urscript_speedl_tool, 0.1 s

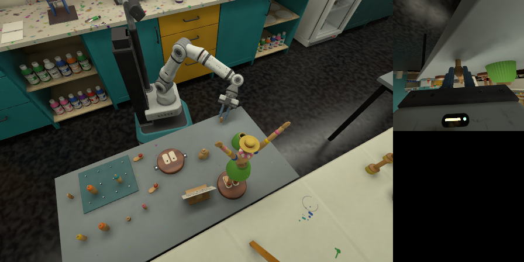R 160 908 736, -35 63 -69, 90 1 -44, 21. Base. Camera 1662, 1 82 57, 100 -1 0

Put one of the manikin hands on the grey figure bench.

speedl(in_tool([-0.004, -0.003, -0.005, 0.00, 0.00, 0.00]), a=5)
rq_move(142)
set_base([0.000, 0.000, 0.00])
